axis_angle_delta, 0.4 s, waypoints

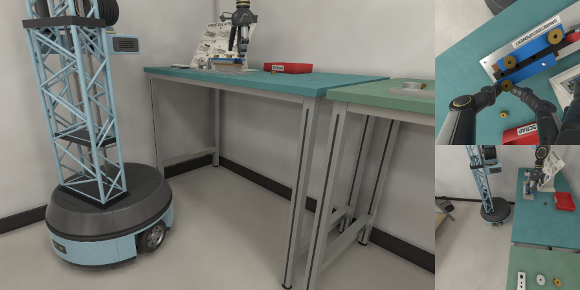R 386 -539 949, 1 0 -100, 79 61 0, 15, tips 0 -23 175, 30 126 155, 0 15 177, -30 126 156. Base. Camera -734 -1065 951, 81 47 -35, 50 -86 1

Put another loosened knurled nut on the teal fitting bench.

position: -0.1 0.0 1.2; rotation: 0.18 0.37 -0.91 0.7; gripper: 0.0; thumb: 0.0 0.6 -0.3; index: 0.0 0.0 0.0; middle: 0.0 -1.2 -0.5; ring: 0.0 -0.1 0.1
base: 0.0 0.0 0.0
